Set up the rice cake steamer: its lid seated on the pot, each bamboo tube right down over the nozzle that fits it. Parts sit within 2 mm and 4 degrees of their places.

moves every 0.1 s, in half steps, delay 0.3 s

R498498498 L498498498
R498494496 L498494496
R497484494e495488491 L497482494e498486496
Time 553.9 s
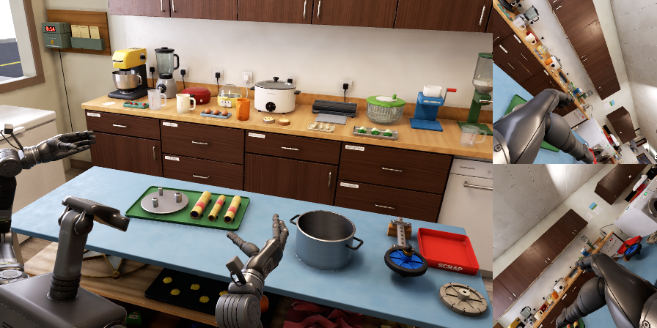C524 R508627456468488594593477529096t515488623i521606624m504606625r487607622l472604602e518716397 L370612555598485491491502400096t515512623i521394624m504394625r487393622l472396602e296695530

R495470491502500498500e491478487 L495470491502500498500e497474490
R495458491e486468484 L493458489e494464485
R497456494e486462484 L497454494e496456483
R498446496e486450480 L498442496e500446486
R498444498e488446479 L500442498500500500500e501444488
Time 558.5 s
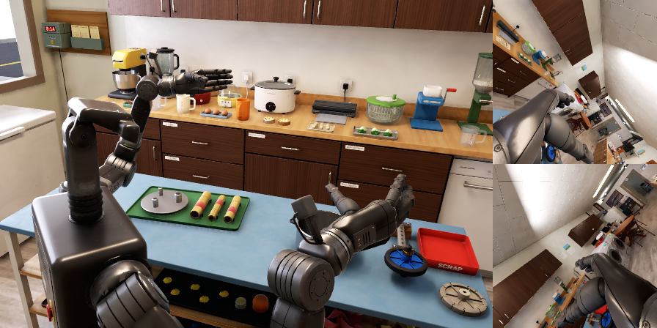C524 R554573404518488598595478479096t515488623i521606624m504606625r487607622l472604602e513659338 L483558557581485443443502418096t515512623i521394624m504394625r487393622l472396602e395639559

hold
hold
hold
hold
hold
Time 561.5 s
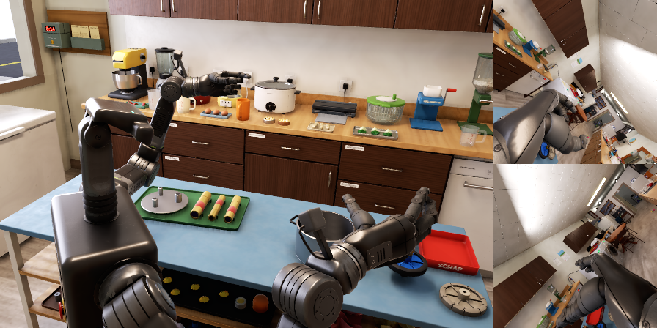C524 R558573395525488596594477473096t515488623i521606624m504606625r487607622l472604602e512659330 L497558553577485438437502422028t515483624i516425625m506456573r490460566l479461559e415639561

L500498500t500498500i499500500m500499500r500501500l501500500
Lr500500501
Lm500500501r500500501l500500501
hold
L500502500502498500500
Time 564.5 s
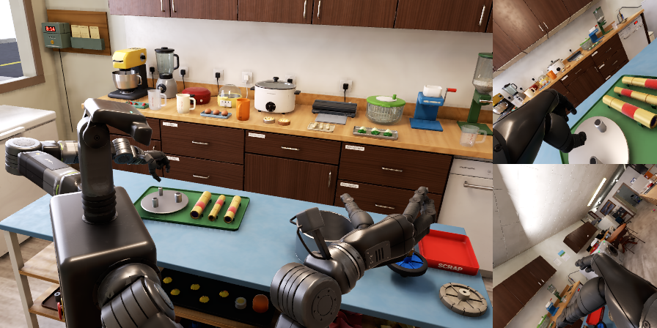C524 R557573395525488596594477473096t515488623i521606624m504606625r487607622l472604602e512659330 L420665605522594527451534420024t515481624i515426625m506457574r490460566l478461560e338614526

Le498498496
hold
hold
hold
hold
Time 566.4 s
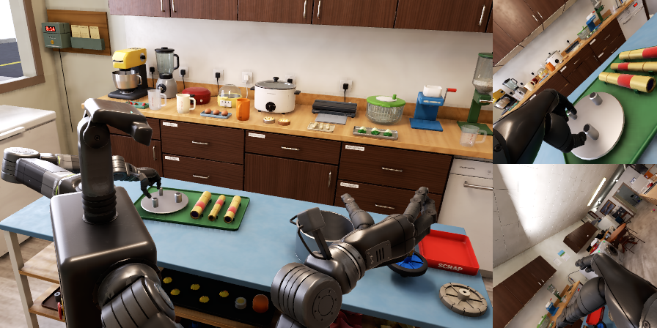C524 R557573395525488596594477473096t515488623i521606624m504606625r487607622l472604602e512659330 L413683605516595526450531419024t515481624i515426625m506457574r490460566l478461560e336621523

L502520500
L502510500t500496500i500504500
Lt500501500i500504500
Lt500501500i500502500
Lt500496499i500503499r500500499l500500499
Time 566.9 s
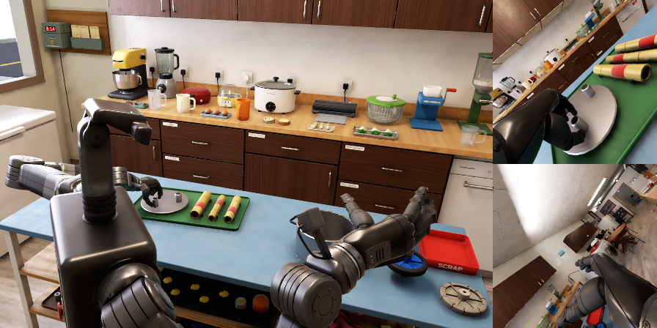C524 R557573395525488596594477473096t515488623i521606624m504606625r487607622l472604602e512659330 L413693605516595526450531419018t515476624i515430625m506457574r490460566l478461560e337627525

Lt501488498i501509498m500500497r500500497l501500497
Lt501481496i502515496
Lt501481495i502515496m500500497r500500497l501499497
Lt501485496m500500497r500500497l501500497
Li502514496m500500497l501500498
L502496500t502484496m500500497r500500497l500500498
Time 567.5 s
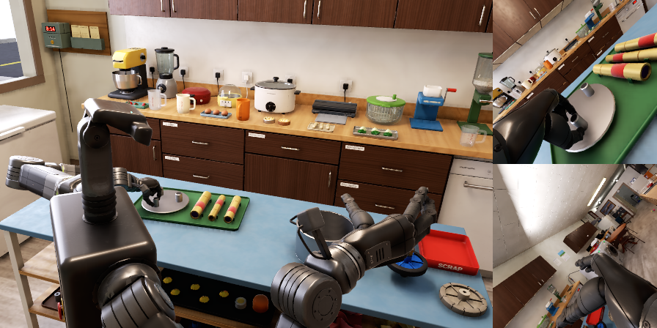C524 R557573395525488596594477473096t515488623i521606624m504606625r487607622l472604602e512659330 L413693605516595526450531419010t515471624i516437624m506457571r490460564l479461557e337628525

L502486500t502483495i503515495m500500497l500500498
L502474500t502482495i503516495m500500497r500499497l500500498
L502456500i503517494m500500497l500499498
L502442500t502482494i502518493r500499498
L502444498i502519493m500499498l500499499
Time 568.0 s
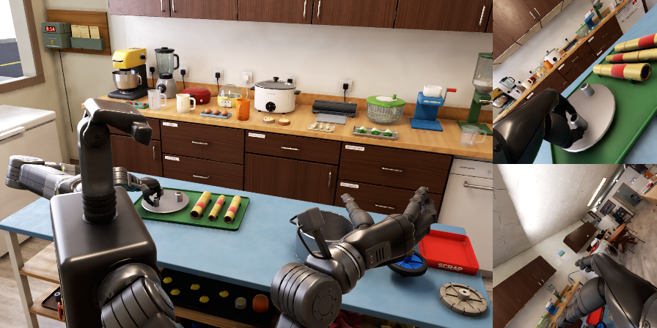C524 R557573395525488596594477473096t515488623i521606624m504606625r487607622l472604602e512659330 L413692605516595526450531419008t515470624i516437625m507457567r490460560l479460554e337627525

L502460498
L502480500m500499499r499499499l500499499
L504492500
hold
Lr500498499
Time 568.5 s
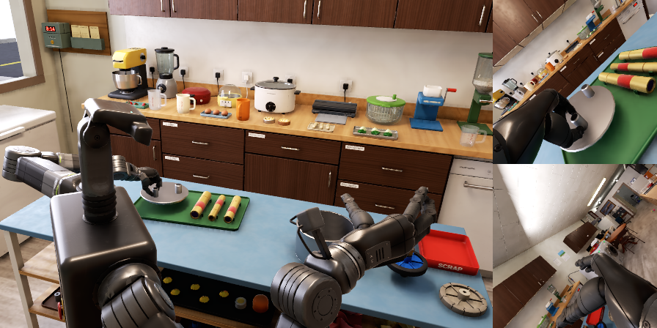C524 R557573395525488596594477473096t515488623i521606624m504606625r487607622l472604602e512659330 L413681605515595526450530419008t515469624i516437625m507456563r490459557l478459552e336619524

hold
L506494497502502498500e496510496
L517492492502504498500
L536488484500508500500
L561484474500514500500
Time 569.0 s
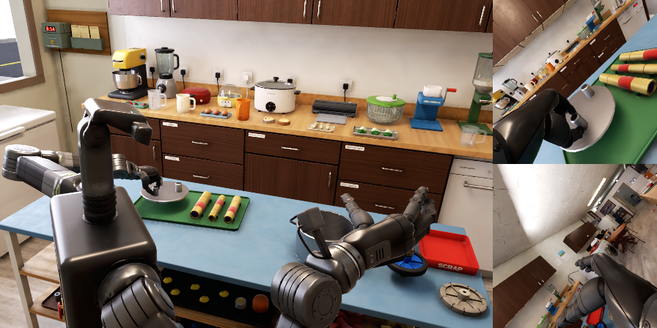C524 R557573395525488596594477473096t515488623i521606624m504606625r487607622l472604602e512659330 L413681605516595526450530419009t515469624i516437625m507455563r490457556l478458551e336619524

L582480465500520498500
L599476456502524498500
L606472453502526498500
L606472453500526498500
L603474455500524500500e539512546
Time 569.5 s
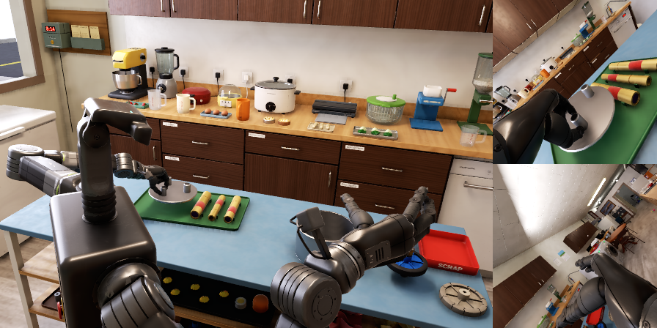C524 R557573395525488596594477473096t515488623i521606624m504606625r487607622l472604602e512659330 L424678600519595525443531424009t515469624i516437625m507455563r490457556l478458551e338620527

L606474453500526498500
L607472455500526498500
L605472455500526498500
L608472453500526498500
L606474453500526498500
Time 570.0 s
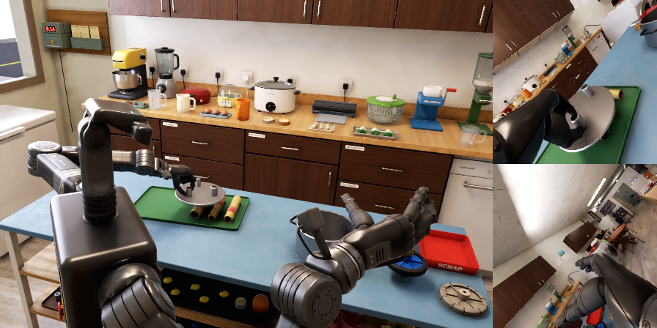C524 R557573395525488596594477473096t515488623i521606624m504606625r487607622l472604602e512659330 L451672587525595520428532439009t515469624i516437625m507455563r490457556l478458551e348622539

L606474453500526498500
L606472453500526498500
L605472455500524496500
L608472453500526496500
L606478453500526498500e599506531
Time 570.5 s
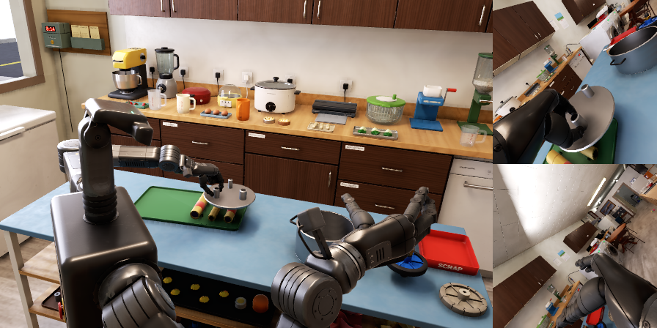C524 R558573395525488596594477473096t515488623i521606624m504606625r487607622l472604602e512659330 L479665575529595513415532457009t515469624i516437625m507455563r490457556l478458551e366625552

L603484455500526498500e596498524
L606490453502526496500e603502517
L606496453500526496500e603508511
L604502453500524498500e606508503
L603506455500524498500e607508497
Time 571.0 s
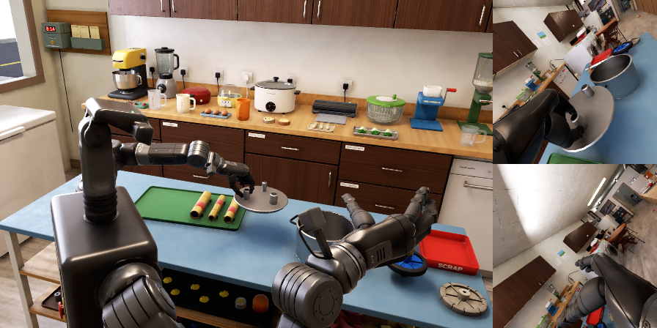C524 R558573395525488596594477473096t515488623i521606624m504606625r487607622l472604602e512659330 L506660563532594506408533477009t515469624i516437625m507455563r490457556l478458551e390627561

L606504453500526496500e610510490
L606506453500526496500e611512482
L599504456500524496500e601508477
L589502461500522496500
L570502469500518496500
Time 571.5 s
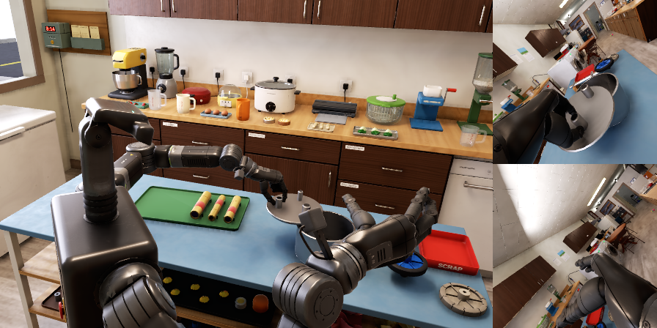C524 R558573395525488596594478473096t515488623i521606624m504606625r487607622l472604602e512659331 L534661551533594498406533499009t515469624i516437625m507455563r490457556l478458551e418629562

L544498481500510498500
L521498490500506498500
L506496497
hold
hold
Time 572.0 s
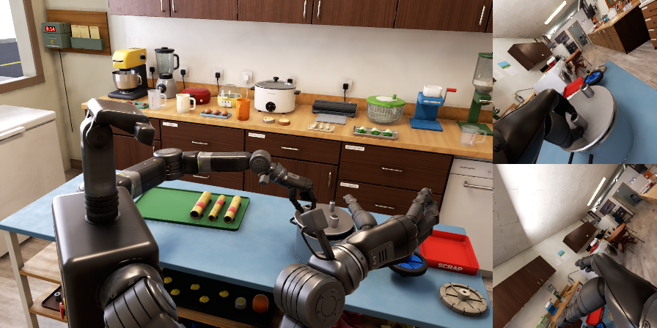C524 R558573395525488596594478473096t515488623i521606624m504606625r487607622l472604602e512659330 L555663541533594492407534516009t515469624i516437625m507455563r490457556l478458551e439631555

hold
hold
hold
hold
L494494501
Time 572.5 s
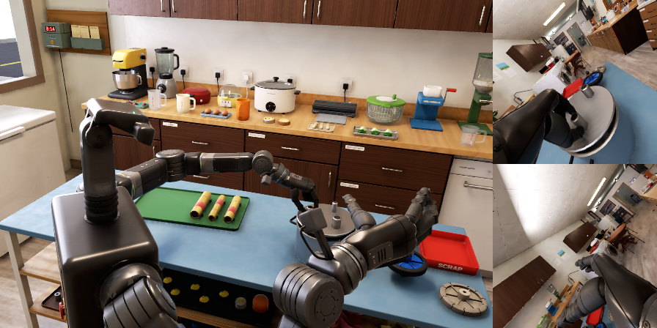C524 R558573395525488596594478473096t515488623i521606624m504606625r487607622l472604602e512659330 L557663541534594492408535517009t516469624i516437625m507455563r490457556l478458551e441632555

hold
hold
L496496500t501484495i503520493
hold
hold
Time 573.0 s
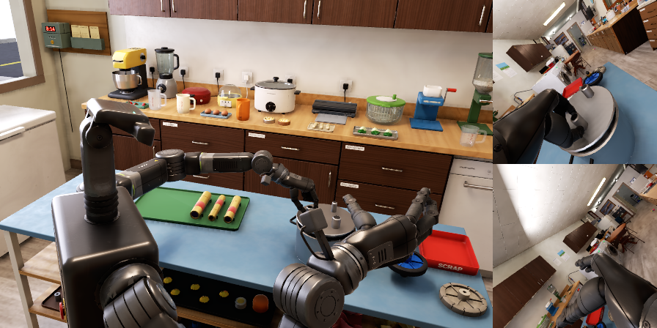C524 R558573395525488596594478473096t515488623i521606624m504606625r487607622l472604602e512659330 L556663541534594492408535517009t516469624i516437625m507455563r490457556l478458551e440632555

L498498502498500500500
L500502504
L500506504498502500500
L502508504496502500500
L500508502
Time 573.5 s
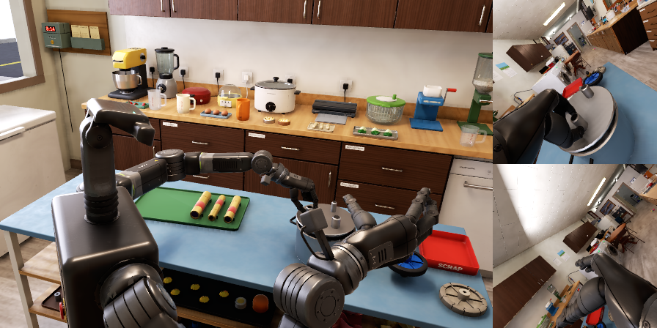C524 R558573395525488596594478473096t515488623i521606624m504606625r487607622l472604602e512659330 L556663541534594492408535517009t515470624i515437625m507455563r490457556l478458551e440632555

L498510500
L496510500
L498512502
L498510502500502498500
L498506500
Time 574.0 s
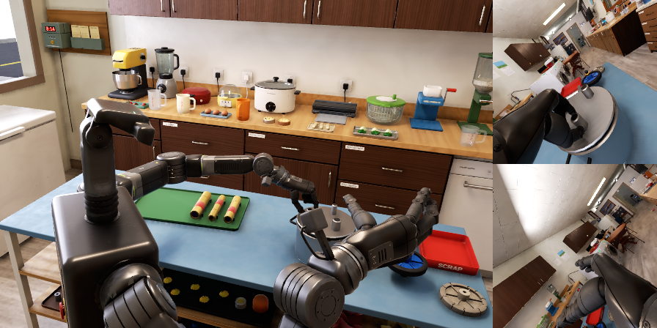C524 R558573395525488596594478473096t515488623i521606624m504606625r487607622l472604602e512659330 L557666541533594489408534517009t515470624i515437625m507455563r490457556l478458551e441634554

hold
L496498500
hold
hold
hold
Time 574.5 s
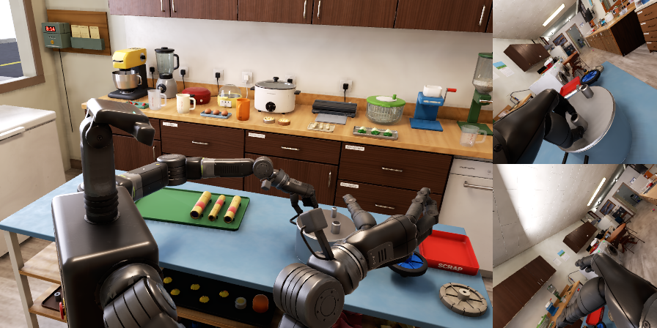C524 R558573395525488596594478473096t515488623i521606624m504606625r487607622l472604602e512659330 L557668541533594489408535518009t515470624i515437625m507455563r490457556l478458551e441635554

hold
L498496502
L498492502
hold
L498492500500502498500
L498494500500504498500
L498496500500504500500
L498500502
L498502500
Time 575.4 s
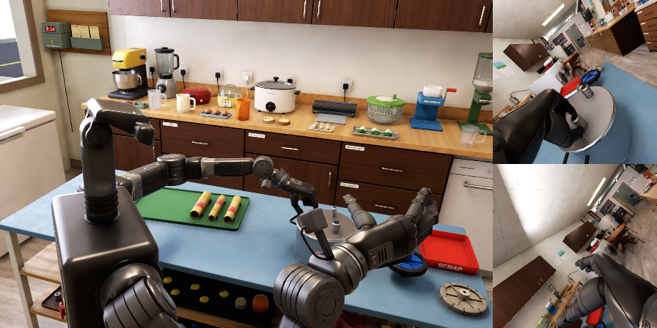C524 R558573395525488596594478473096t515488623i521606624m504606625r487607622l472604602e512659330 L557668542533594489408535518009t515470624i515437625m507455563r490457556l478458551e441635554

hold
hold
hold
hold
L498500500t501487497i503515495
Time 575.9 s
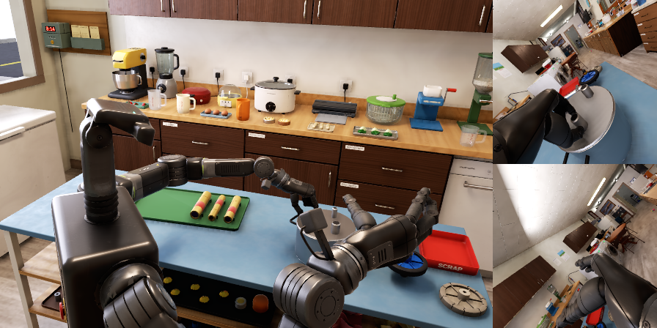C524 R558573395525488596594478473096t515488623i521606624m504606625r487607622l472604602e512659330 L557668542533594489408534520009t515470624i515437625m507455563r490457556l478458551e442636554

Lt500496499i501505499
Lt500501500i500499500
Lt500501500
Lt500502500i500498500
hold
L498498502
hold
L498496502t501502500i500498500
L498488500t500507500i500493500m500501505r500501502l500501501
L496476500m500500506r500502506l501502505
L492458501m500500506r500502504l500501504
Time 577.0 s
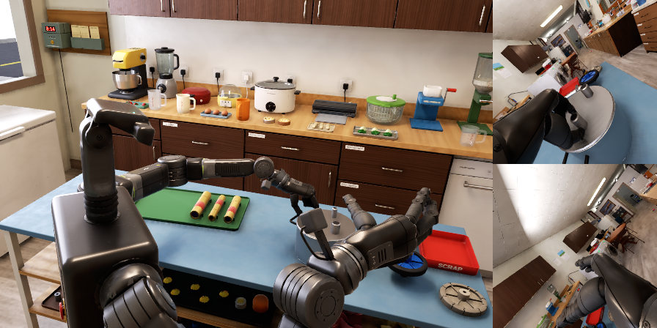C524 R558573395525488596594478473096t515488623i521606624m504606625r487607622l472604602e512659330 L557669542533594489408535520013t515473624i515434625m507455563r490457556l478458551e442636554

L487444505t500502500i500498500m500500506r500502506l500501503e491468507
L485446504m500501505r500501505l500500502
L486458502
L490478501l501500502
Lr500500501
